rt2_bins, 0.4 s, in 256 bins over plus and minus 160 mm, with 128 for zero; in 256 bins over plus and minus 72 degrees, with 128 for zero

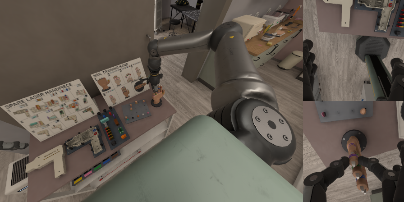R 532 -354 194, 4 -2 -100, 96 -27 4, 11, tips 0 -15 145, 23 79 145, 0 14 146, -23 78 145. L 427 339 390, 0 0 -100, 0 -100 0, 126, tips 0 76 145, 23 -74 147, 0 -74 147, -23 -74 147. Base. Head -35 53. Camera 116 -42 746, 49 -34 -80, -57 -82 0

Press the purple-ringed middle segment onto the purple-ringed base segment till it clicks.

0 128 128 120 128 128 128 255 128 128 128 128 128 128 128 128 128 128 128 128 128 128 128 128 128 128 0 128 128 128 128 128 128 128 128 128 128 128 128 128 128 128 128 128
